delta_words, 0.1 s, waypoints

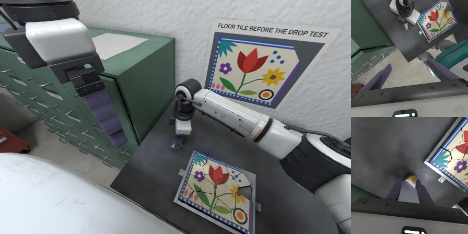R 5 470 305, -12 99 0, 2 0 -100, 45. L -144 192 183, 0 100 0, 63 0 -77, 128. Base. Camera 500, 0 72 69, 100 0 0

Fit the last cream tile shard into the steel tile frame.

R up 8 tipaway 0 close 10 L right 1 tipaway 0 B500500500
